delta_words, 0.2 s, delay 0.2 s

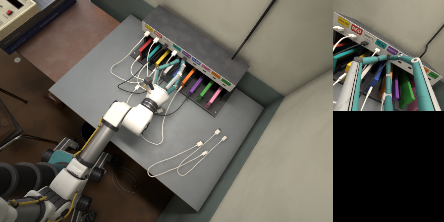R 112 694 420, 54 7 84, 84 0 -54, 11, tips 0 -14 199, 9 6 198, -10 6 199. Base. Camera 841, 8 95 31, 100 -8 0

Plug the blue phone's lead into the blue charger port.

R left 5 up 7 near 14 tipaway 0 open 14t500494501i508504502m493504501 B500500500
